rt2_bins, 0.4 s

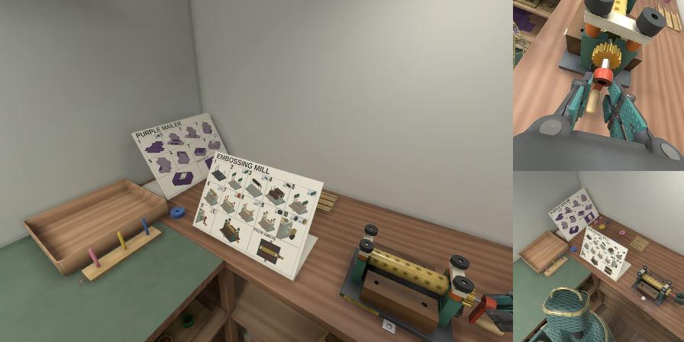R 662 -250 86, 5 70 -71, 100 -3 4, 28. Base. Camera 127 49 594, 74 48 -47, 55 -84 0

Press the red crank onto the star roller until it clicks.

0 128 135 128 128 141 127 255 128 128 128
